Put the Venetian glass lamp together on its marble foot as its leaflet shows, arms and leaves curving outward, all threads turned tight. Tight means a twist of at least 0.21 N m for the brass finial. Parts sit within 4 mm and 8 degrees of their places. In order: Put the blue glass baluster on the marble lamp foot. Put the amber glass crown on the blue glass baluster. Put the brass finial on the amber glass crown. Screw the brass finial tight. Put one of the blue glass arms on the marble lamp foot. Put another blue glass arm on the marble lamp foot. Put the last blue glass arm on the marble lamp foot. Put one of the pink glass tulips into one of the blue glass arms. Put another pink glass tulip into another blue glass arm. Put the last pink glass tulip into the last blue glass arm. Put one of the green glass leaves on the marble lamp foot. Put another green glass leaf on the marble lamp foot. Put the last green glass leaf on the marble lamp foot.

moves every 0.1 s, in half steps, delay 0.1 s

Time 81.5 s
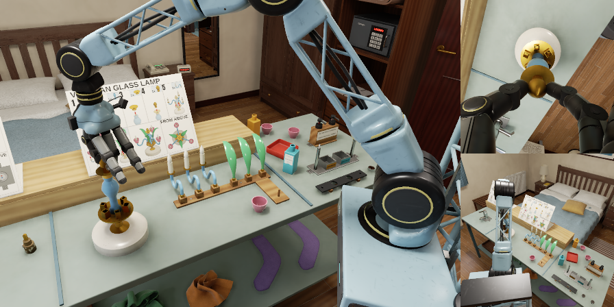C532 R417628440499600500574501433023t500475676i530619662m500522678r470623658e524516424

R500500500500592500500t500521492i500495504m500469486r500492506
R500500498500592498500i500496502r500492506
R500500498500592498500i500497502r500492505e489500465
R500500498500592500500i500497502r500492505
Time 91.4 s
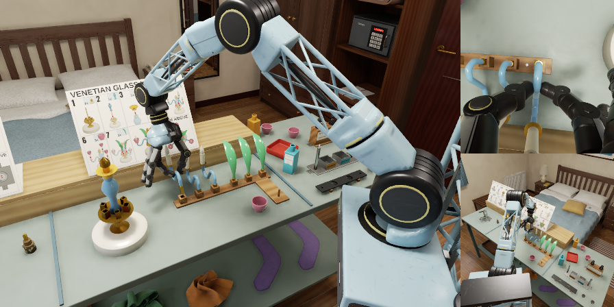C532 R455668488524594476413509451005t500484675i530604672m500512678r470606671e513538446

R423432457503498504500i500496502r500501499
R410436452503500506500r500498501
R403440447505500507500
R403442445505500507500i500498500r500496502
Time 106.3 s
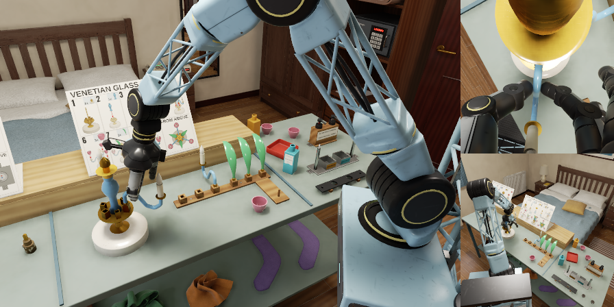C532 R435654440476597496499504600010t500482675i530594676m500515678r470595676e524511394

Rt500492500i500510495m500508500r500510495
Rt500490500i500519489m500510500r500519489
Rt500494500i500520488m500507500r500520488
Ri500518488m500503500r500518488
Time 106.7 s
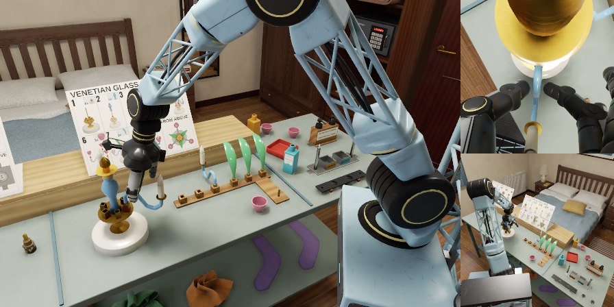C532 R435654440476597496499504600022t500476675i530603672m500521678r470604672e524511394

R502496500t500499500i500512491m500502500r500511492
R506480501i500508494r500507494
R510460503r500504496
R511448506i500502498
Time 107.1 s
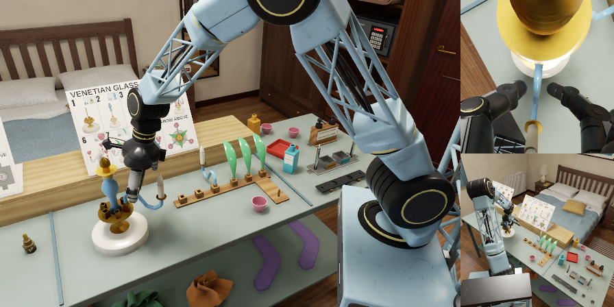C532 R436653440476597496499504600029t500473675i530622659m500525678r470622660e525510393

R508450513500498500500
R505466538502488498500i500501499
R505484564503476495500i500503497r500501500
R512504583505456491500
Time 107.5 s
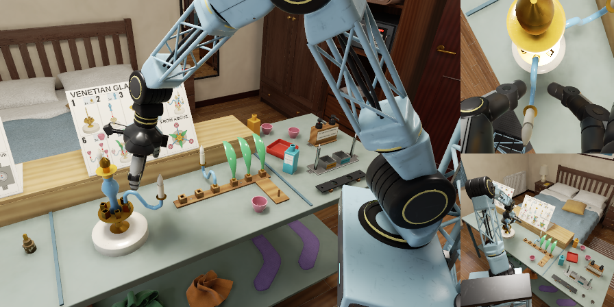C532 R437643444476597496496503600029t500472675i530621660m500525678r470624657e531507394

R521516592504438487500i500504496
R532524594504426487500
R538528597503422490500i500503497
R544530595501420490500e477534578
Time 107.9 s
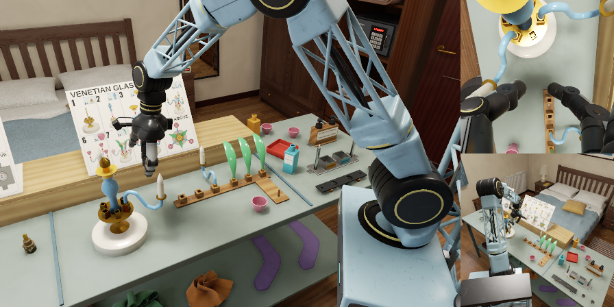C532 R442645462486599492456502590030t500472675i530621660m500525678r470625657e525511408

R548532592497420490500e479538580
R551534590495420491500i500503497e484538581
R557534589491420493500
R561536584489420494500i500503497
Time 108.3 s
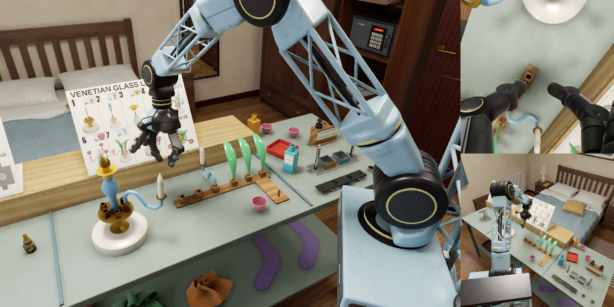C532 R450651479498599486418506557030t500472675i530620661m500525678r470625657e522519425

R564538582487420496500i500503497
R570540577483418496500i500503497
R575540570481420497500i500503497
R579544555482432499500i500503497
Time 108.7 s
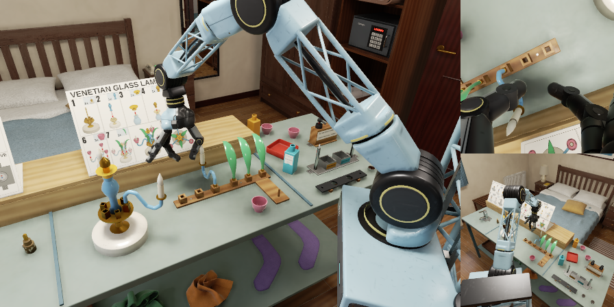C532 R466660498514597480401512492030t500472675i530617663m500525678r470625657e522527443

R576544537484446498500i500504496
R561544513490466499500
R538544498496484499500i500506495
R522542487
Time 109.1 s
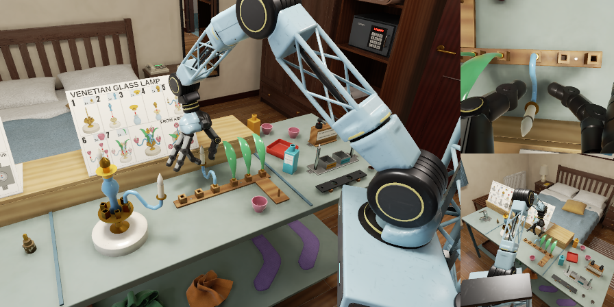C532 R481669507523594476413509452030t500472675i530615665m500525678r470625657e525532455

R514540488e488510500
R509534491i500505496e488510498
R507528493i500505496
R503516495i500505496
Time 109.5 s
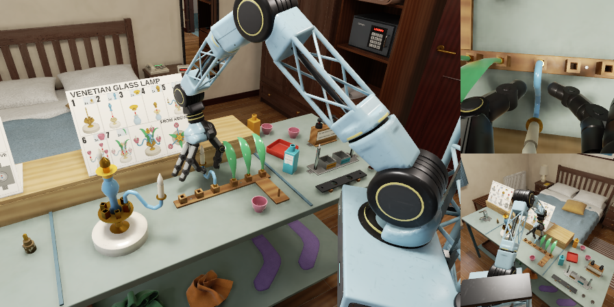C532 R485678504524594476414510451030t500472675i530619662m500525678r470625657e523534456

Ri500504496
hold
R500500500
Rt500501500m500499500
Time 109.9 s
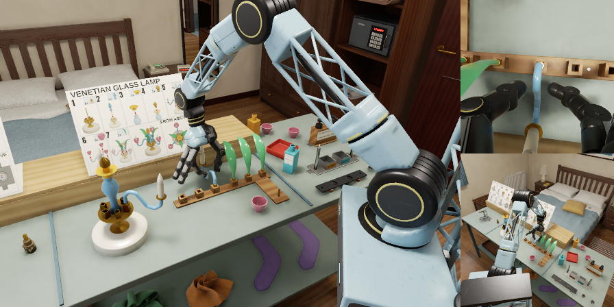C532 R485680504524594476413510451030t500472675i530623658m500525678r470625657e523535456

Rt500504500m500496500
R498500500
Rt500504500m500496500
Rt500504500m500496500
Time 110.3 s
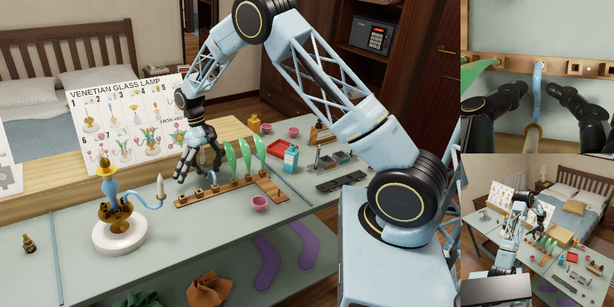C532 R485680504524594476413510451023t500476675i530624657m500522678r470625657e523535456

R500500500500500502500t500504500m500496500
Rt500504500m500496500
Rt500504500m500496500
Rt500504500m500496500
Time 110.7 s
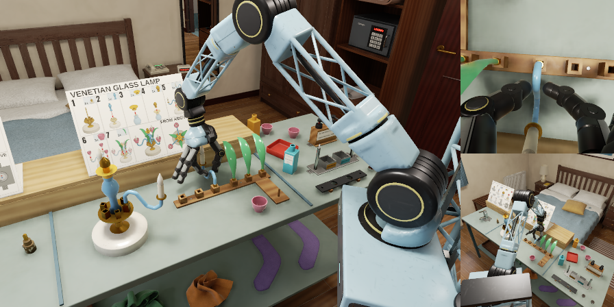C532 R485680504523594476413509451014t500480675i530624657m500518678r470625657e523535456

Rt500504500m500496500
Rt500499500m500496500
Rt500501500m500499500
Rt500508497i500497503m500489495r500498502
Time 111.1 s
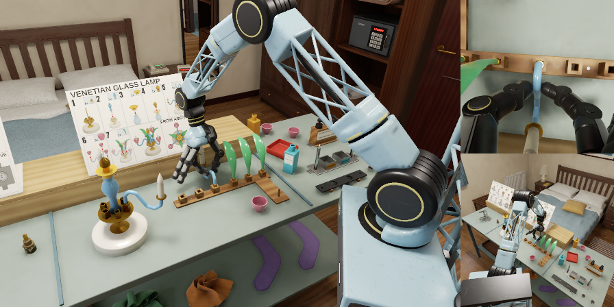C532 R485680504523594476413509451010t500481676i530624657m500514678r470625657e523535456

R500496500t500516493i500493506m500478489r500494505
R500480500t500520491i500493506m500471485r500492507
R500462500i500492506r500492506
R504452497t500519491i500492506r500492506
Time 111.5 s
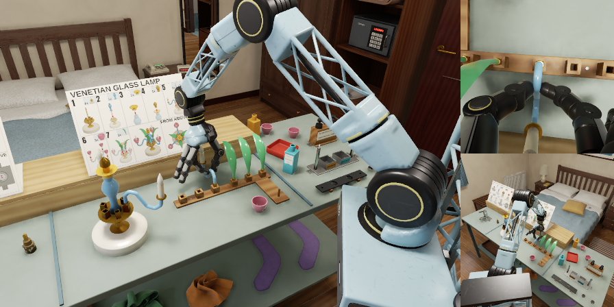C532 R485677504524594476413509451005t500484675i530618662m500513677r470619662e523534456

R507454493500498500500i500492506r500492506
R516460473498494500500i500492505r500492505
R527464450499488504500i500492505r500492505
R535464420499468510500i500492505m500471485
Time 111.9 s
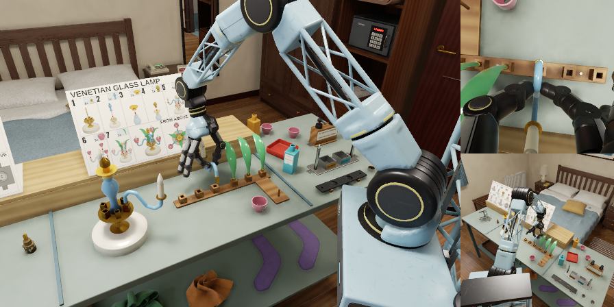C532 R487669500523594476415508448005t500484675i530608670m500513677r470608670e527528452

R533460396500446514500i500492505r500493504
R520458384499426518500
R505458380499410520500
R493456384499402518500i500499500r500497501
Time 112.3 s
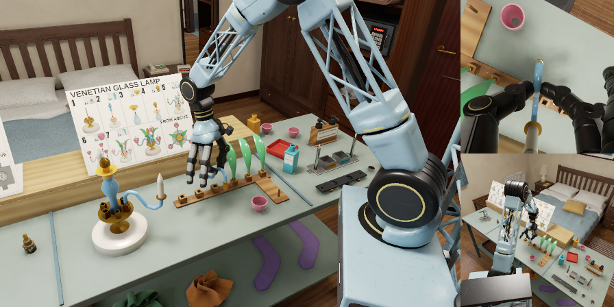C532 R493661479520597486444499417005t500484675i530600675m500513677r470601674e539512439

R481456385500402514500
R470456389501402510500i500499500r500497501
R460456391503402508500i500498501r500496501
R449456396505402503500
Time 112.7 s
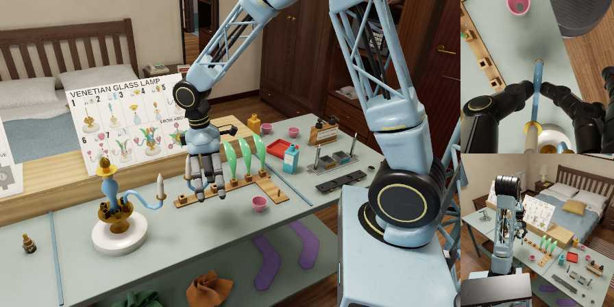C532 R489653458516599498504498400005t500484675i530598675m500513677r470598675e550501425

R441458399506404501500i500497501r500498501e510484446
R429460403506410497500
R420458407506420497500
R411458416506444497500
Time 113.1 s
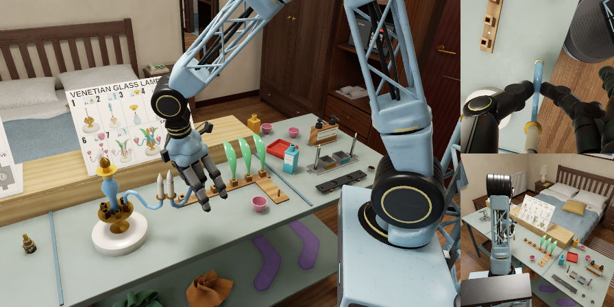C532 R475643435511598514573502432005t500484675i530595676m500513677r470595676e553497414

R404462423504468497500
R393466431500486498500
R386470442
R380476455500500502500
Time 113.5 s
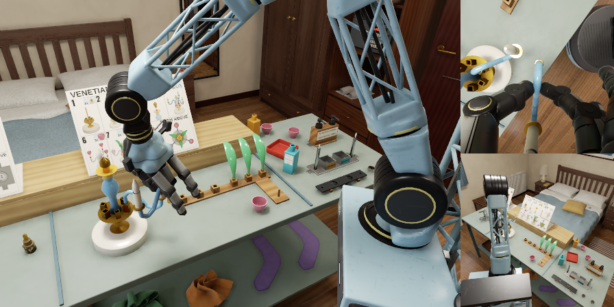C532 R454635419509598518587501450005t500484675i530595676m500513677r470594676e545500410

R378482465
R374490480
R372500496
R377516516
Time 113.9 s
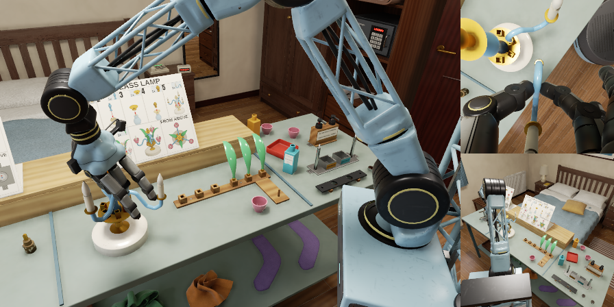C532 R428631413510598519586501450005t500484675i530595676m500513677r470594676e527510410

R389530528
R414542535
R442550533
R471548520
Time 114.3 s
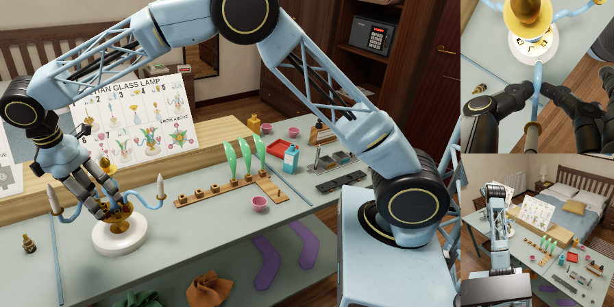C532 R407638418510598518586501450005t500484675i530595676m500513677r470594676e509527413

R489538510
R500520502
hold
R502500502
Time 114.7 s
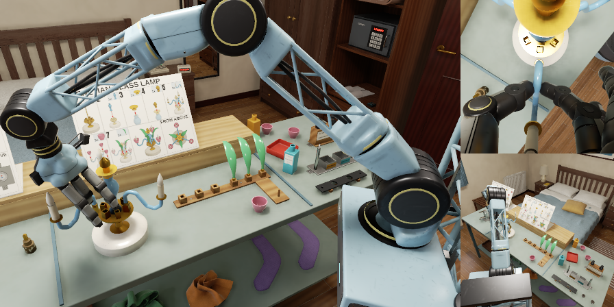C532 R404645420509598519586502450005t500484675i530595676m500513677r470594676e505532414

hold
hold
hold
R505502507
R510504515502498502500
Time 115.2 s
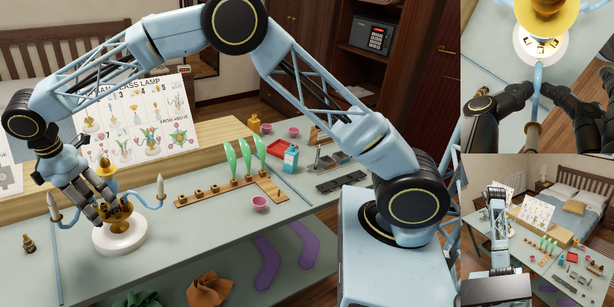C532 R404645420509598519586502450005t500484675i530595676m500513677r470594676e505532414

R515506520
R515506520
R512506516502500500500
R508504513
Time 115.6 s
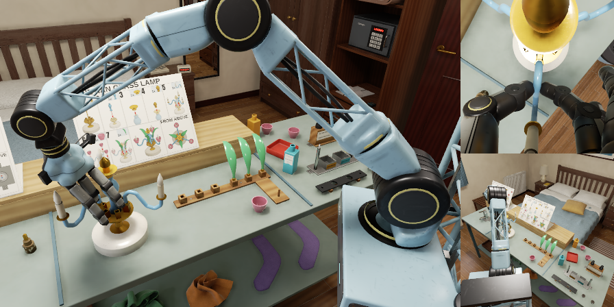C532 R407647423508598520587503451005t500484675i530595676m500513677r470594676e507530415

R505506503
R502508502
R500510500
R500510498
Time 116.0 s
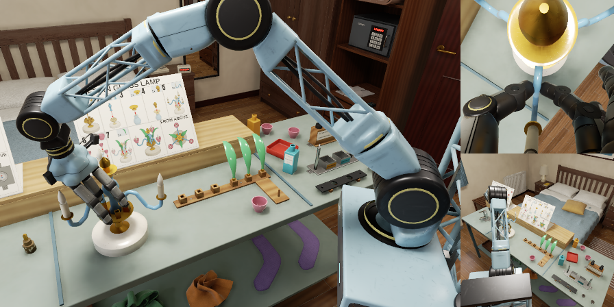C532 R408648425508598521587503451005t500484675i530595676m500513677r470594676e507530416

hold
R500502500
hold
hold
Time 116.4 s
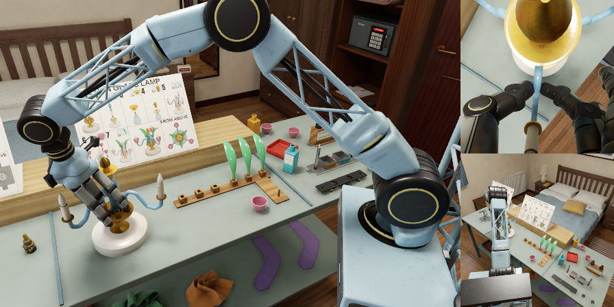C532 R408650425508598521587503451005t500484675i530595676m500513677r470594676e506531416

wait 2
R502508500
R502518500
R502522500
R500518500500498500500
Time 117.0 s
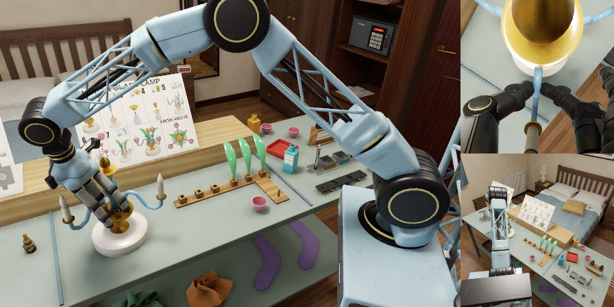C532 R408652425508598521587503451005t500484675i530595676m500513677r470594676e506531416

R500510500
R500504500
hold
hold
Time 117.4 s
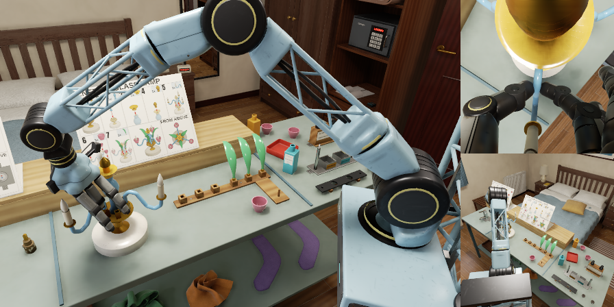C532 R408654425508598521587503451005t500484675i530595676m500513677r470594676e505532416

hold
hold
R502500502
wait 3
Rt500509496m500485493
Rt500499500m500499500
R500502502500502500500m500501500
hold
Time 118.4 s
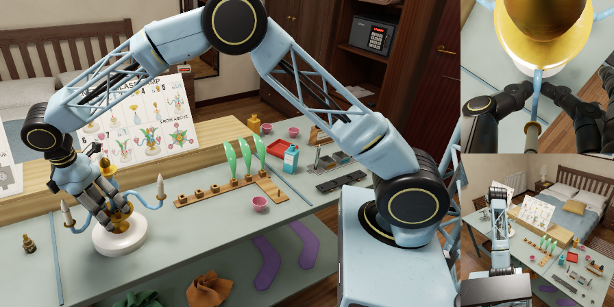C532 R408654425508598521587503451008t500483675i530595676m500514678r470594676e505532416

Rt500499500
Rm500500499
R502500500t500495500i500502499m500505500r500502499
Rt500490500i500515492m500510500r500515492
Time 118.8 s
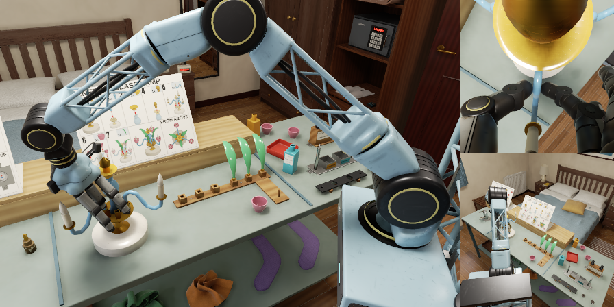C532 R408654425508597521587503451011t500481675i530595676m500515677r470594676e505532416

Ri500520489r500520489
Rt500495501i500519488r500520488
Rt500499501i500515489m500502501r500515489
Ri500510492r500510492
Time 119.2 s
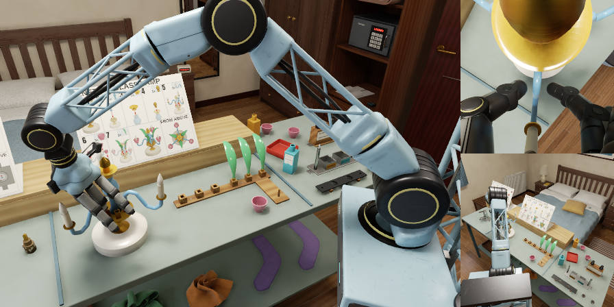C532 R408654425508597521587503451028t500473675i530615665m500525677r470616664e505532416

Ri500507494
R500498498r500505496
Rr500503497
hold
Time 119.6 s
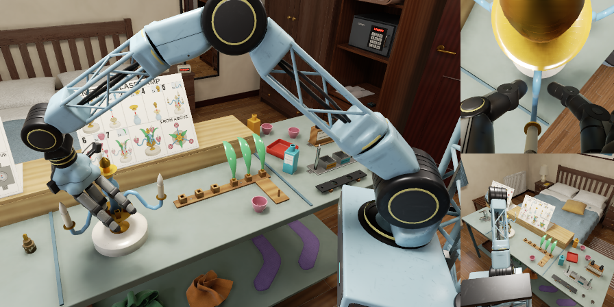C532 R408654425508598521587503451028t500473676i530624657m500525678r470623659e505532416

Rr500503497
hold
R500488498t500497500m500503500
R497468494t500493500m500506500
R494442489t500490500m500509500
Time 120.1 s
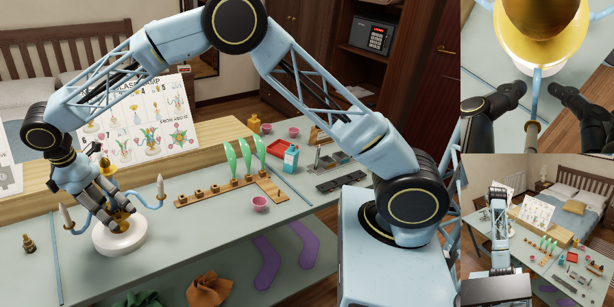C532 R408653425508597521587503451031t500472676i530624657m500526678r470622659e505532416

R494422487t500489500m500511500
R503408495t500488500m500511500
R516400514t500488500m500511500
R534404541t500490500m500509500
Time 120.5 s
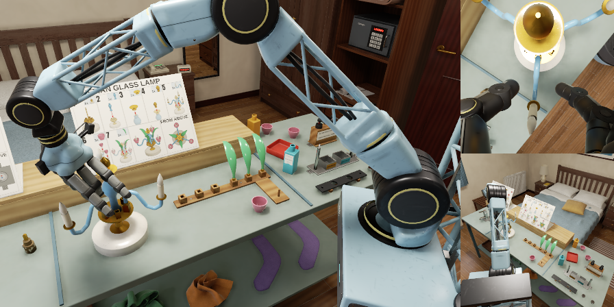C532 R408636423508598521587504451056t500459676i530624657m500539678r470622659e510527414

R554420569500500498500
R572440591e566448521
R577458602500502498500e568452522
R580472606500510502500
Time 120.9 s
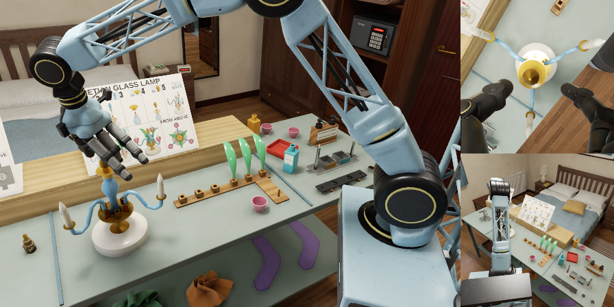C532 R420620438508597521587503451071t500452676i530624657m500546678r470622659e522516418

R582484607501520504500
R583490609501534506500
R582496607501550510500
R580500608502566514500
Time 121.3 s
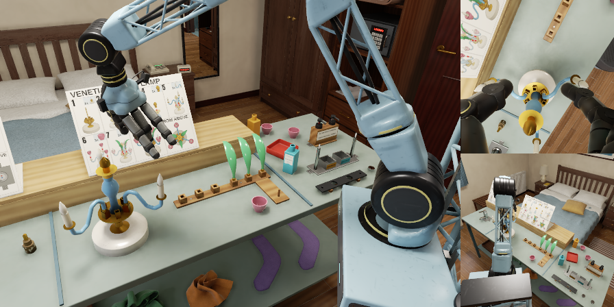C532 R435617458507598520579506439071t500452676i530624657m500546678r470622659e536508423

R583502609502578516500
R583506609503586518500
R583510609503590518500
R581512610500592516500
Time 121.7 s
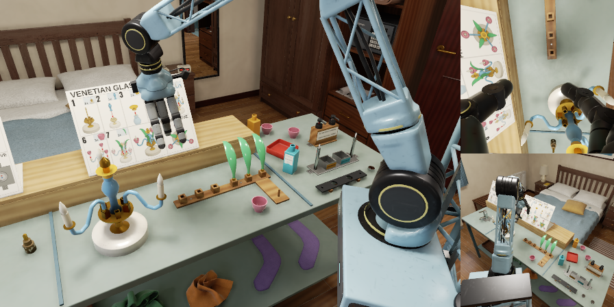C532 R454618484506598517527515405071t500452676i530624657m500546678r470622659e545503426

R581514610500592516500
R580516608500592516500
R582518607500592516500
R582520607500592514500
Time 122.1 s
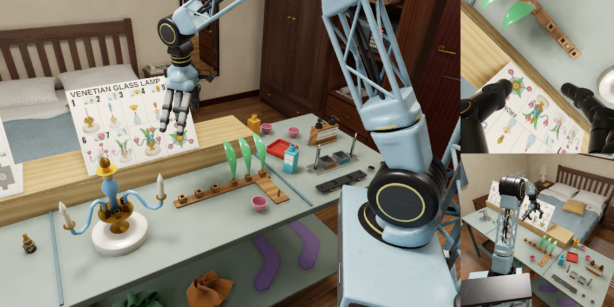C532 R469621504505599514467514407071t500452676i530624657m500546678r470622659e549503431

R580522608500592512500
R580524608500592512500
R580526606500592512500
R580528606499592510500
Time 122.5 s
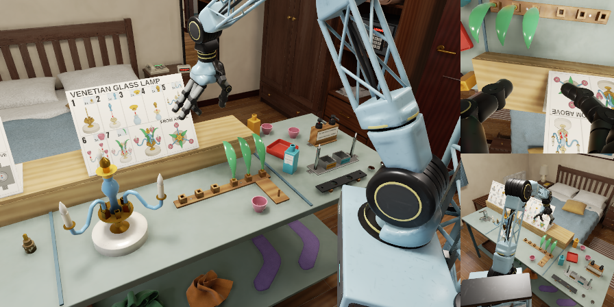C532 R486626526503599510414508449071t500452676i530625657m500546678r470622659e550506439

R580528606497592510500
R580532606497592510500
R580534608497592508500e484544559
R578536606497590508500e483552563
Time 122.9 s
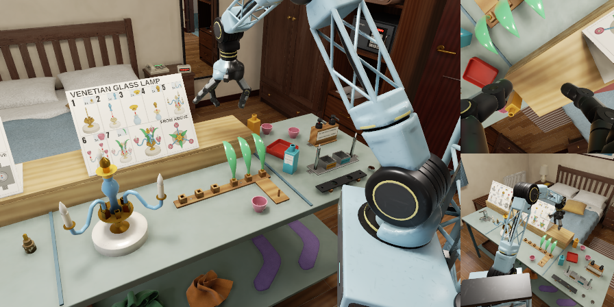C532 R505633551501600506403500524071t500452676i530625657m500546678r470622659e548513450

R576538604499584506500e490556568
R578540604499574504500e499558575
R577542602499560504500e505562578
R577546602499542504500e514568581
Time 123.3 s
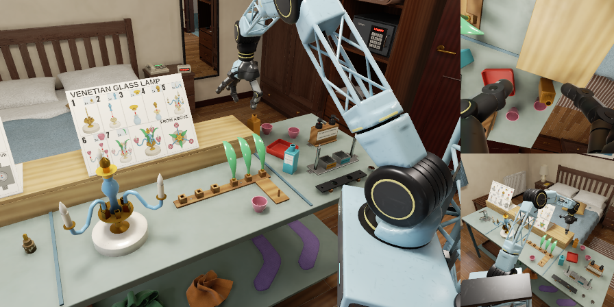C532 R521641574500600503433498574071t500452676i530625657m500546678r470622659e545525465

R575550600500526502500
R575554600502514502500
R573562597
R570570591502500500500
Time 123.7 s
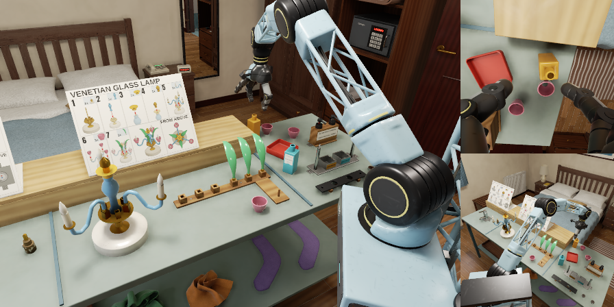C532 R536652595499600502447498585071t500452676i530625657m500546678r470622659e550540483

R563578584
R548586568
R533588546
R516578524
